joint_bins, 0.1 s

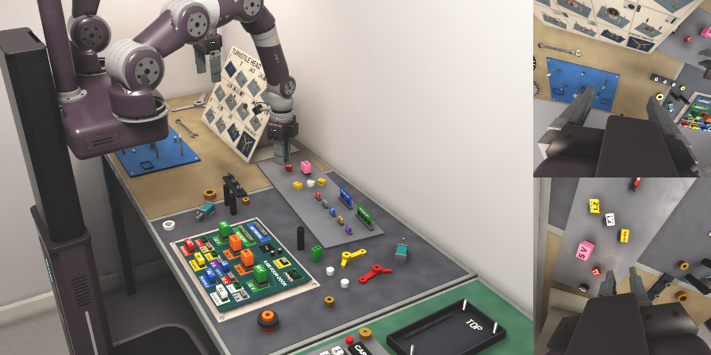R joints -9 62 9 89 0 20 68, 481 -122 87, -1 0 -100, -85 -52 1, 27. L joints -7 11 26 111 0 32 7, 387 148 289, 0 0 -100, 0 -100 0, 94. Torso joints 921. Base. Camera -301 -1407 846, 43 76 -48, 86 -51 -3

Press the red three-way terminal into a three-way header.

125 138 123 113 129 139 126 73 128 128 128 128 128 128 128 255 128 128 128 128
